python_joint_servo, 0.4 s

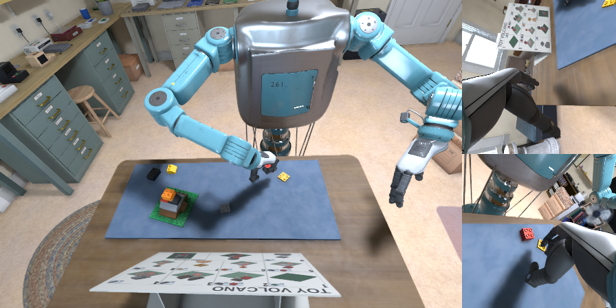R joints 79 42 -86 100 108 -67 -75, 416 -116 55, 5 3 -100, -53 85 0, 26, tips 16 18 107, 16 75 107, 6 44 75. L joints 55 47 -35 108 58 -75 -21, 560 241 156, 28 20 -94, -57 82 0, 96, tips 15 12 123, 21 -106 124, 4 -106 125. Torso joints 273. Base. Camera 884 -181 685, -68 -6 -73, 1 100 -9
right.servo_j([1.384, 0.734, -1.507, 1.740, 1.892, -1.162, -1.302])
right.gripper.move(0.026)
right.move_thumb(0.016, 0.018, 0.107)
right.move_index(0.016, 0.075, 0.107)
right.move_middle(0.006, 0.044, 0.075)
left.servo_j([0.954, 0.812, -0.615, 1.889, 1.018, -1.304, -0.360])
left.gripper.move(0.096)
left.move_thumb(0.015, 0.012, 0.123)
left.move_index(0.021, -0.106, 0.124)
left.move_middle(0.004, -0.106, 0.125)
torso.move(0.273)
base.move(0.000, 0.000, 0.000)

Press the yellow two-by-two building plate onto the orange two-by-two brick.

right.servo_j([1.375, 0.467, -1.540, 1.587, 1.886, -1.253, -1.355])
right.move_thumb(0.016, 0.019, 0.106)
left.servo_j([0.951, 0.811, -0.616, 1.886, 1.016, -1.300, -0.362])
torso.move(0.275)
